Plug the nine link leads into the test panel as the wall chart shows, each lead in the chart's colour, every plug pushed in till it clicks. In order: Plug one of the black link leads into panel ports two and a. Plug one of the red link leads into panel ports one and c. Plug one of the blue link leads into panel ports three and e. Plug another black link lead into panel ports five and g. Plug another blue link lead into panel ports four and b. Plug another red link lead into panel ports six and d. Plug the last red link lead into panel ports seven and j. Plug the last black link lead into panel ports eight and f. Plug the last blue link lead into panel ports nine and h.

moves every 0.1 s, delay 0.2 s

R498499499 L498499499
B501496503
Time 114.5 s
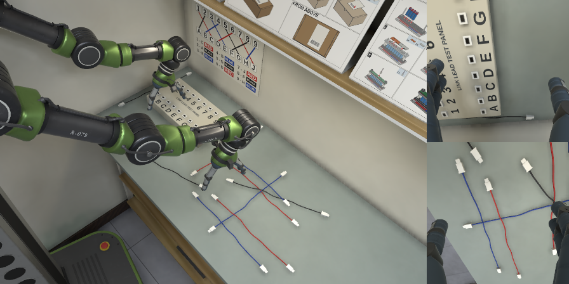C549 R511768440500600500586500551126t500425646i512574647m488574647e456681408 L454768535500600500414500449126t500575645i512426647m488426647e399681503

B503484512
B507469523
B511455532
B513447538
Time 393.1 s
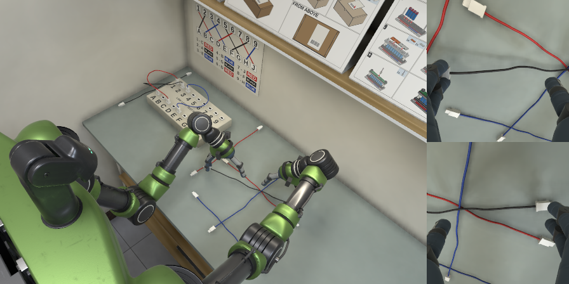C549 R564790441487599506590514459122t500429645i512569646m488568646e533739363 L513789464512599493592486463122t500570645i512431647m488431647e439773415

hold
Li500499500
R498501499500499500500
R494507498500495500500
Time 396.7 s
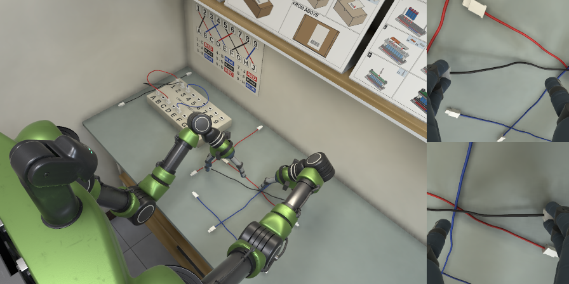C549 R562795441487599505592514465120t500429645i512567647m488567648e533738364 L513789464512599493592486463123t500570645i512431646m488431647e439773415

Ri500501500
Rm500502500 Lm500501499
R498499499
hold
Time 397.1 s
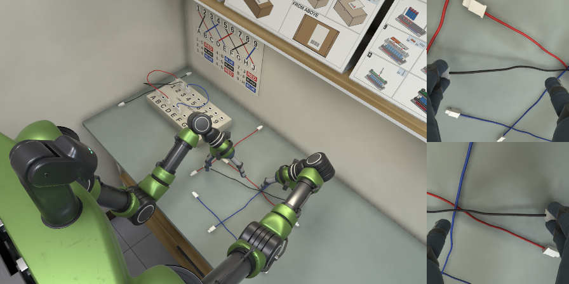C549 R562795441487599505592514465123t500429645i512569646m488569646e533738364 L513789464512599493592486463123t500570645i512430646m488430647e439773415

hold
hold
R499494498 Li500501500m500501501
R499487498
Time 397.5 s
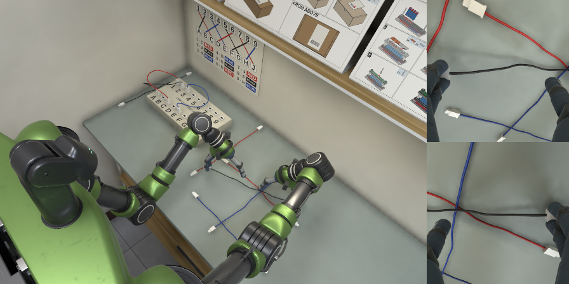C549 R562795441487599505593514465123t500429645i512570646m488570646e532738364 L513789464512599493592486463123t500570645i512431646m488431646e439773415

R498480499
R496477500i500498501
R496482500
Li500499500
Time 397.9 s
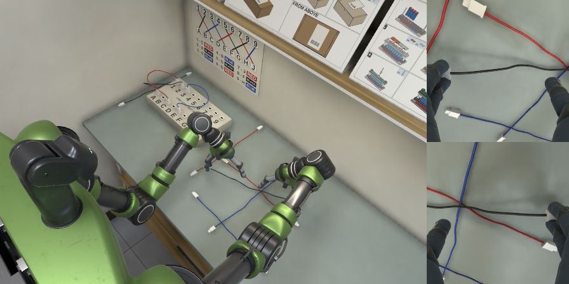C549 R562791441487599505593514465123t500429645i512570646m488570647e532739363 L513789464512599493592486463122t500570645i512432647m488432647e439773415

Rm500500499
R499498499m500500499 Lm500499500
Rm500501500
Ri500499500m500501500
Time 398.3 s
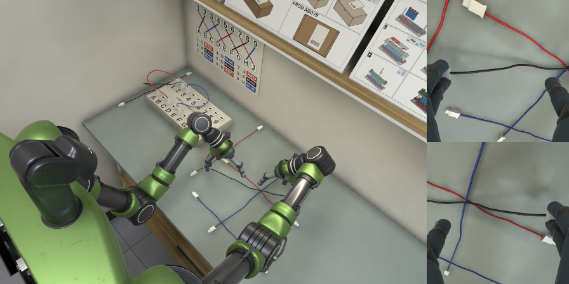C549 R561788442487599505593514465122t500429645i512569647m488569646e532739364 L513789464512599493592486463122t500570645i512431647m488431647e439773415

hold
R500497500501501499500 L499495499501499499500
R502492503502506496500 L499486500503497496500
R503488505503511492500i500499500m500501500 L499477500505495493500
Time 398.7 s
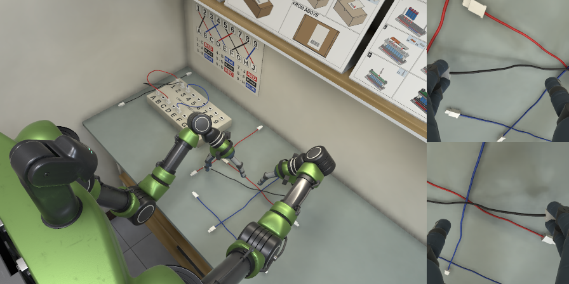C549 R561788442487599505593514465122t500429645i512569647m488569647e532739364 L513789464512599493592486463123t500570645i512431647m488431647e439773415

R500484504506517488500 L499473499506493491500
R496483500508522487500 L498473498506491491500
R492483495509528488500 L498475497504488490500
R490483491509532492500 L497478497502487490500m500501500
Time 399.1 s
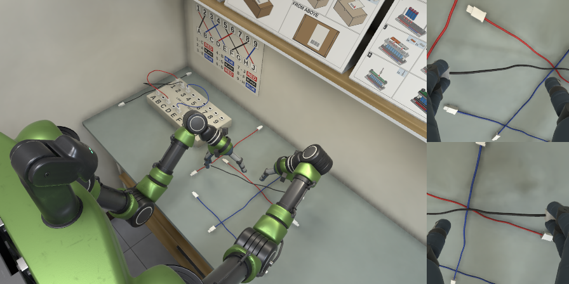C549 R562784443497599510588507453122t500429645i512569647m488569647e529743362 L513783465519598499593482467123t500570645i512431647m488431647e437774414

R490485487509535496500 L496483496501486490500
R490487484510536499500 L495486496499487491500
R490489481510536502500 L495490495498487492500
R490490478511536504500i500500499 L495492494497487492500m500500501
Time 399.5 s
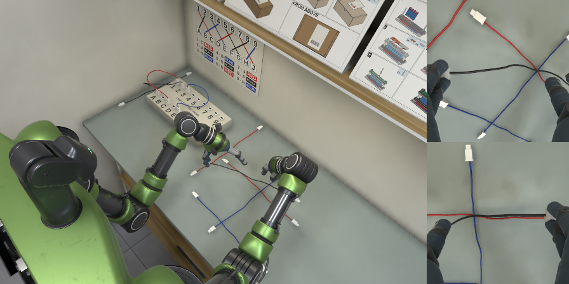C549 R560779441511598518567506426122t500429645i512569647m488569647e520757353 L513776464530595506594472480123t500570645i512431647m488431647e434776410

R491491475513535507500i500500499 L494495493497487492500
R491492471514534508500i500500499 L494496493497487492500
R490493467516533509500i500500501m500501500 L493497493496488492500m500501500
R489493462517532510500i500500501 L493497492496489492500
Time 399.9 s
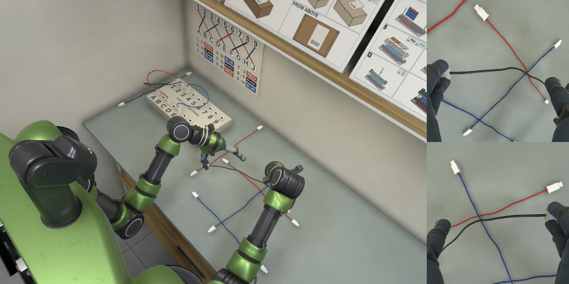C549 R557776434515596525532519407122t500429645i512569646m488569647e512767343 L511774462537592508593463495123t500570645i512431647m488431647e429778406

R486493458518531511500 L492497491495489492500
R485492456518528512500 L492496490496489492500
R484491458517524510500 L492494489497491493500
R486492465513518508500 L494494491498493494500
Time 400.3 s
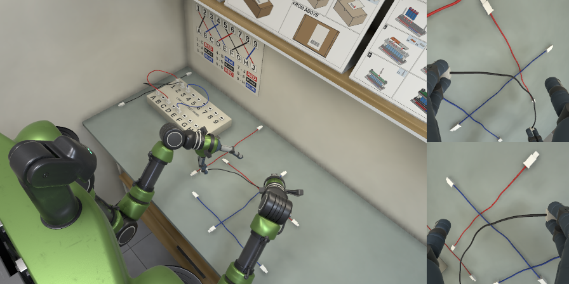C549 R553774423515591538494539408123t500429645i512570646m488570647e503776329 L509773460544589508589455509122t500570645i512431647m488431647e424780400

R490494478508510504500 L496495494
R495497489 L498498497
Ri500499500
Ri500498501m500500499
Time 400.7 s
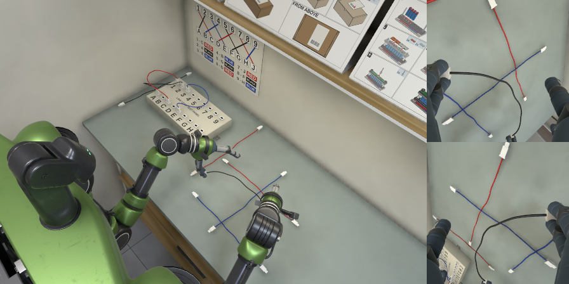C549 R549771412516587547473550418123t500429645i512570646m488570647e494781315 L507771457549586510585450517122t500570645i512431647m488431647e420782395

R499500500500500500500
R499499499
Lm500500499
hold
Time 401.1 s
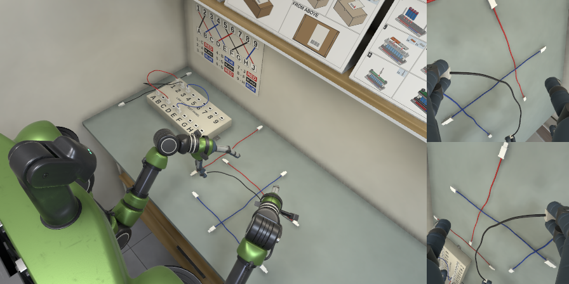C549 R549771412516586548473550418122t500429645i512569647m488569646e493781314 L507771458549586510585450517122t500570645i512431647m488431647e420782395

hold
hold
R500499498t500502500i500501499m500499500 L499498499t500498500m500502500
R501498497t500510500 Lt500490500m500502501
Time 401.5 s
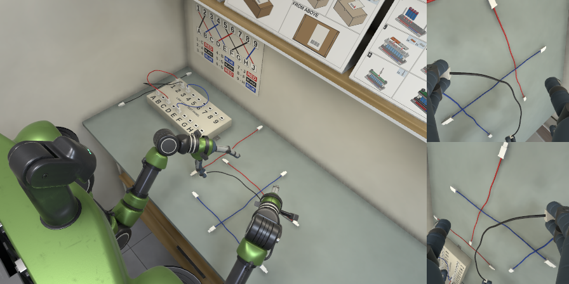C549 R549771412516586548473550418122t500429645i512568647m488569646e493781314 L507771457549586510585450517123t500570645i512431647m488431646e420782395

Rt500504501i500498500m500495501 L498497499t500495502i500503501m500505502
R500498498t500514503i500488503m500486503 Lt500485503i500513503m500514503
R500498499t500526504i500477504m500475504 L499498499t500474504i500524504m500525504
Rt500537501i500471503m500469503 L500498499t500463501i500530503m500531502
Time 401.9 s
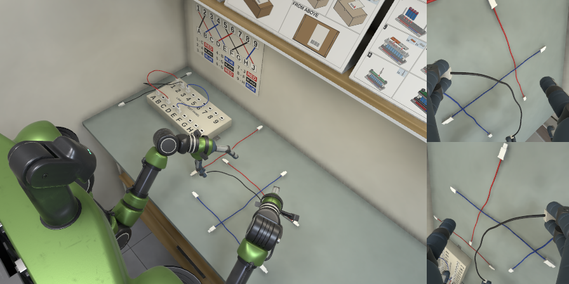C549 R549771411516586548473550418114t500436646i512567647m488567646e493781314 L507771457549586510585450517114t500564646i512433647m488433647e420782395

R500498499t500530500i500477502 Lt500471499m500524501
Rt500525493i500479496m500477496 Lt500476493i500521496m500522496
Rt500474497i500519495m500520496 Lt500511497i500499496m500498497
R499499499i500528494m500528495 Lt500525498i500484495m500484496
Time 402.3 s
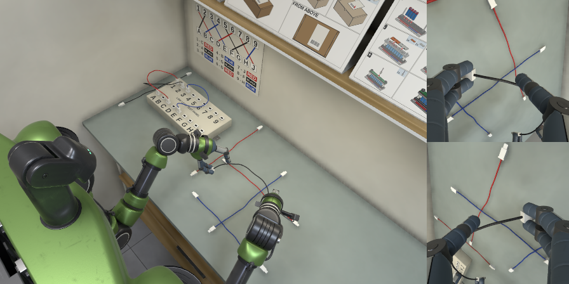C549 R549771411516587548473550418050t500471648i512538651m488538650e494781314 L507770457549586510585450517049t500529648i512462651m488463650e420782395

Ri500534494m500534495 Lt500534500i500469496m500469497
Ri500522494m500522494 Li500471495m500471496
Rt500502499i500505499m500505499 Lt500500499i500489498m500489498
Rt500503500i500494502m500495502 L499499500i500501499m500501499
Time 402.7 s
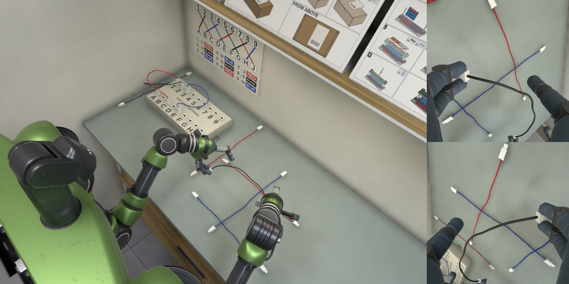C549 R549770411516586548473550418101t500444646i512562645m488562645e494781314 L507770457549586510585450517087t500551646i512448646m488447646e420782395

R499498500t500509500i500483504m500484504 L499498500i500508501m500508501
Rt500520500i500475504m500475504 Li500509501m500509501
Rt500533496i500468501m500468501 L500497499i500509501m500509501
R500498499t500531495i500472499m500472499 Li500509501m500509501
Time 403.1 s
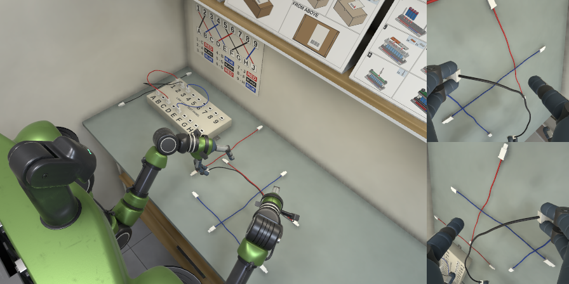C549 R549770411516587548473550418091t500449646i512557646m488558646e494781314 L507770458549586510585450517087t500548645i512444644m488444645e420782395

R500498499t500490500i500503499m500502499 Li500508501m500508501
Rt500478502i500514499m500514499 Li500506501m500506501
Ri500520499m500519499 L499499499i500505501m500505501
R499499499i500514499m500513499 Li500503501
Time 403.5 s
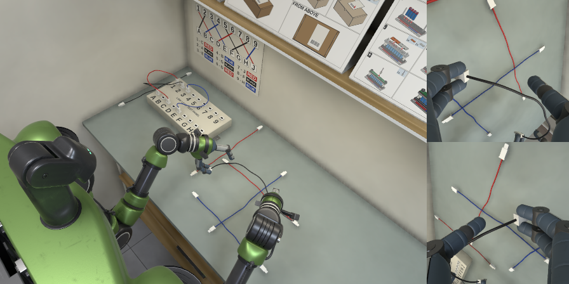C549 R549770412516587548473550418049t500469645i512535647m488536647e494781314 L507770457549586510585450517077t500547645i512453646m488453646e421781395

Rm500508499
Rm500504500 Li500500501m500500501
Ri500501500m500501500
Rt500504500i500502500 Lt500495500i500501500m500501500
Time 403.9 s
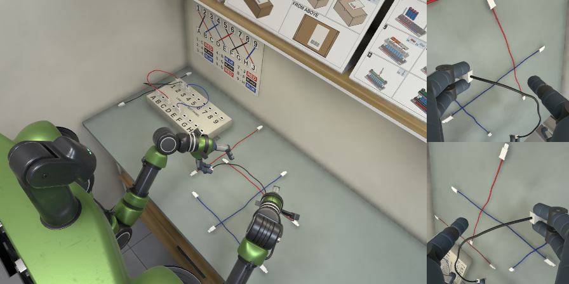C549 R549770411516587548473550418082t500453646i512552646m488552646e494781314 L507770457549586510585450517073t500547645i512457647m488457647e421782395

R500499499t500501500i500499501m500498501 Lt500494501i500500499m500500499
R500498499t500509499i500491501m500491501 L500498499
Rt500521497i500481500m500480500 Lt500495500i500499500m500499500
Rt500533492i500472497m500471498 Lt500495500m500499500
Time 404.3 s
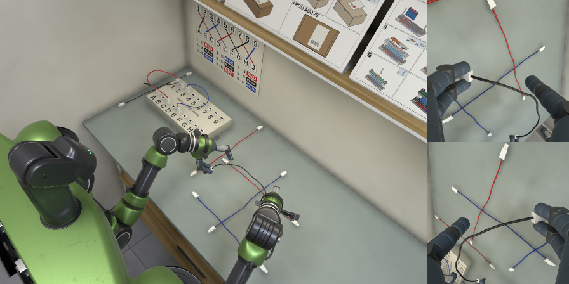C549 R549770411516587548473550418081t500455646i512553647m488553646e494781314 L507770457549586510585450517069t500543645i512457647m488457647e421782395

Rt500530492i500475497m500474497 Lt500500499i500501500m500501500
Rt500490502i500499500m500499500 Lt500492499i500508500m500508500
Ri500509502m500509502 Lt500481496i500518498m500518498
Rt500478506i500514502m500514502 Lt500468490i500526495m500527495
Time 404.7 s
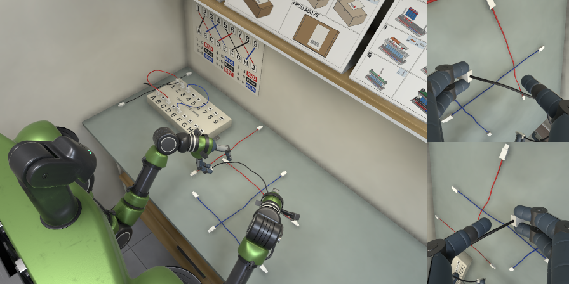C549 R549770411516587548473550418022t500486639i512525645m488526645e494781315 L507769457549586510585450517066t500539645i512457647m488457646e421781396

Ri500510501m500509501 Lt500475492m500521496
Rm500506500 Lt500514504i500493502m500493502
Ri500504500 Lt500524507i500482504m500483504
Ri500502500m500501500 Li500479504m500479504
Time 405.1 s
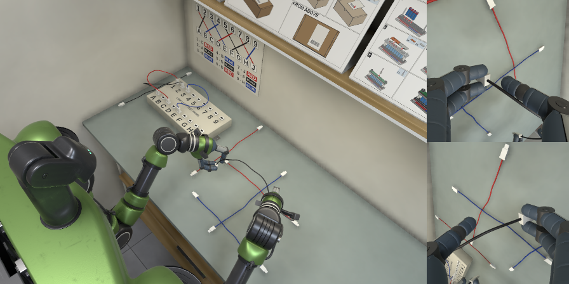C549 R549770411516587548473550418058t500463646i512539647m488539647e494781315 L507769457549586510585450517013t500511638i512481643m488481643e421781396

Ri500500499m500499500 Li500486501m500486501
Ri500499500m500498501 Li500491500m500491500
Ri500498500m500497500 Li500496500m500496500
Ri500497500m500496500 Li500499500m500499500
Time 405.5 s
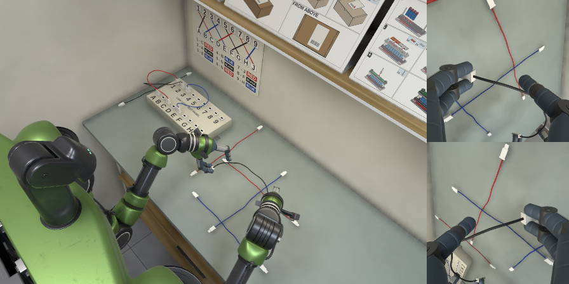C549 R549770411516587548473550418061t500463646i512540647m488541647e494781315 L507769457549586510585450517060t500536645i512459647m488459647e421781396

Ri500497500 Li500502500m500502500
Rm500497500 Li500504500m500504500
Ri500498500m500497500 Li500505499m500505499
Li500505499m500506499
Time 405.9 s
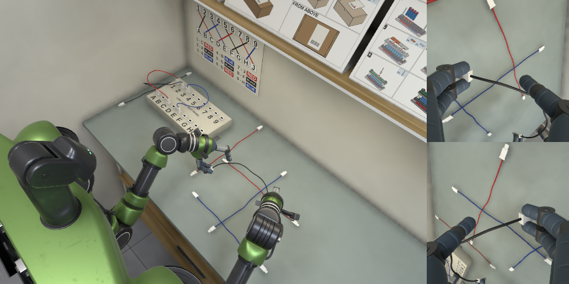C549 R549770411516587548473550418058t500463646i512537647m488538647e494781315 L507769457549586510585450517062t500536645i512457647m488457647e421781396

Li500505499m500505499
Li500504500m500504500
L499499499i500503500m500503500
R499498499 L499498499i500502500m500503500
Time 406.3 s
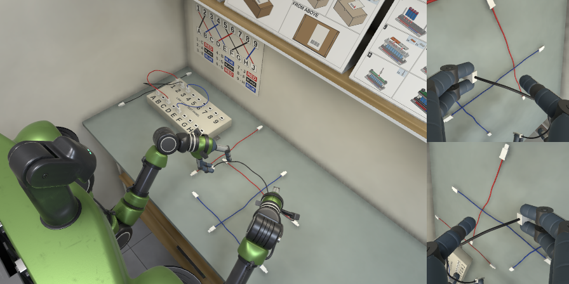C549 R549770411516587548473550418056t500463646i512536647m488536647e494781315 L507769457549586510585450517056t500536645i512463646m488463646e421781396

hold
Ri500500499m500499499
hold
hold
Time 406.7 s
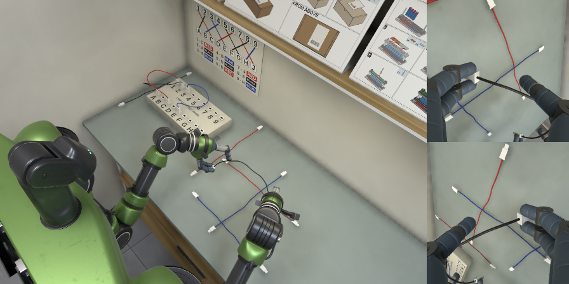C549 R549769411516587548473550418056t500463646i512536647m488536647e494781315 L507769457549586510585450517054t500536645i512465646m488465646e421781396

Rt500504500 Lt500496500
R500498500t500505500i500500501 L500498499t500495500m500500501
Rt500505500m500500501 Lm500499500
Rt500505500 Lt500495500
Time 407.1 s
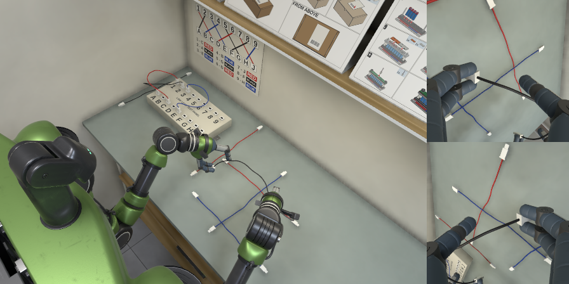C549 R549769411516587548473550418054t500464646i512535646m488535646e494781315 L507769457549586510585450517052t500535645i512465646m488466646e421781396

R499499499t500501500 L499499500t500495500
Rt500509498i500493499m500493499 Lt500498500i500502500m500503500
Rt500520493i500483496m500484496 Lt500488496i500511498m500511498
Rt500530487i500475493m500475493 Lt500477491i500520495m500521495
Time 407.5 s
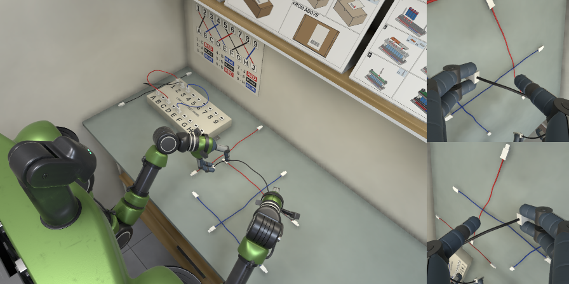C549 R549769412516586548473550418049t500469646i512535647m488536647e494781315 L507769457549586510585450517047t500529645i512465646m488465646e421781396

Rt500525489i500479494m500479494 Lt500467485i500528492m500528492
Rt500486505i500506503m500505503 Lt500476490
Rt500475511i500515506m500514506 Lt500519508i500490505m500490505
Rt500471510i500517505m500516505 Lt500530511i500483506m500483506
